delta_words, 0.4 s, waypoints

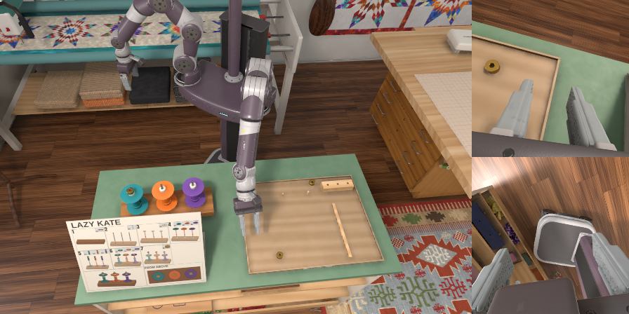R -480 990 1184, 0 100 0, 13 0 99, 94. L 78 1045 444, 12 71 -69, -98 -1 -19, 40. Base. Camera 2021, 2 80 59, 100 -2 0

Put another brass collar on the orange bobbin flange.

R right 0 tipaway 0 L right 115 down 49 near 30 ccw 7 B500500500
